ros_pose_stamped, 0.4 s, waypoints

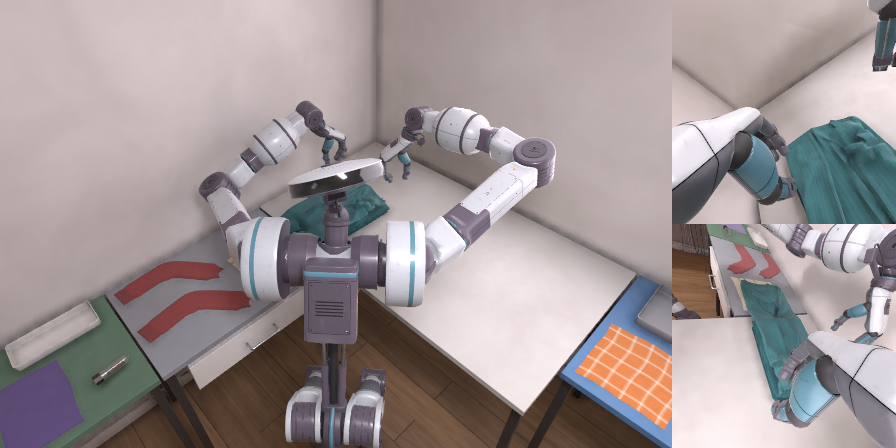R 674 -178 235, -1 -19 -98, 3 98 -19, 36, tips 22 30 153, 29 87 155, 6 86 154. L 811 86 219, -9 9 -99, -73 67 13, 39, tips 21 -29 153, 29 -87 154, 6 -88 154. Base. Camera -788 -133 1292, 74 10 -66, 9 -99 -5
right_pose: {position: {x: 0.6740, y: -0.1777, z: 0.2354}, orientation: {x: -0.013, y: -0.995, z: 0.098, w: 0.001}}
right_gripper: {position: 0.0364}
right_thumb: {thumb_x: 0.0216, thumb_y: 0.0297, thumb_z: 0.1535}
right_index: {index_x: 0.0294, index_y: 0.0865, index_z: 0.1547}
right_middle: {middle_x: 0.0060, middle_y: 0.0864, middle_z: 0.1541}
left_pose: {position: {x: 0.8110, y: 0.0865, z: 0.2194}, orientation: {x: 0.402, y: -0.913, z: -0.059, w: 0.026}}
left_gripper: {position: 0.0387}
left_thumb: {thumb_x: 0.0214, thumb_y: -0.0287, thumb_z: 0.1531}
left_index: {index_x: 0.0294, index_y: -0.0875, index_z: 0.1543}
left_middle: {middle_x: 0.0060, middle_y: -0.0881, middle_z: 0.1542}
base: {forward: 0.0000, left: 0.0000, turn_left: 0.000}

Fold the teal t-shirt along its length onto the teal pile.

right_pose: {position: {x: 0.7423, y: -0.1544, z: 0.2037}, orientation: {x: 0.202, y: -0.977, z: 0.069, w: -0.010}}
right_thumb: {thumb_x: 0.0217, thumb_y: 0.0297, thumb_z: 0.1535}
right_middle: {middle_x: 0.0060, middle_y: 0.0870, middle_z: 0.1539}
left_pose: {position: {x: 0.8517, y: 0.0555, z: 0.1888}, orientation: {x: 0.403, y: -0.914, z: -0.043, w: 0.018}}
left_gripper: {position: 0.0343}
left_thumb: {thumb_x: 0.0216, thumb_y: -0.0306, thumb_z: 0.1532}
left_index: {index_x: 0.0297, index_y: -0.0857, index_z: 0.1541}
left_middle: {middle_x: 0.0061, middle_y: -0.0860, middle_z: 0.1547}
